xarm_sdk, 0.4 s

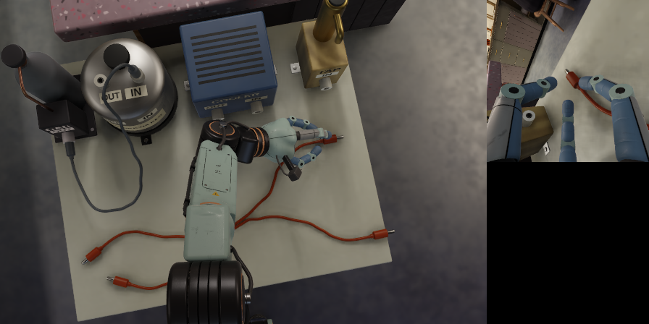R 573 -303 42, 0 -85 -53, 1 53 -85, 36, tips 0 -26 147, 23 13 146, -22 13 146. Base. Camera 419 -118 1096, 12 -2 -99, -17 -99 0
arm.set_servo_cartesian([572.8, -303.4, 42.3, -121.9, 0.2, 179.7])
arm.set_gripper_position(214)
arm.move_thumb(0.0, -25.6, 146.7)
arm.move_index(22.6, 13.0, 146.4)
arm.move_middle(-22.3, 13.1, 146.4)
base.move(0.0, 0.0, 0.0)

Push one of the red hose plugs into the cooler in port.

arm.set_servo_cartesian([571.4, -328.6, 26.8, -121.9, 0.2, 180.2])
arm.set_gripper_position(216)
arm.move_thumb(0.0, -25.7, 146.7)
arm.move_index(22.4, 12.8, 146.3)
arm.move_middle(-22.4, 13.2, 146.3)
base.move(0.1, 0.0, 0.0)
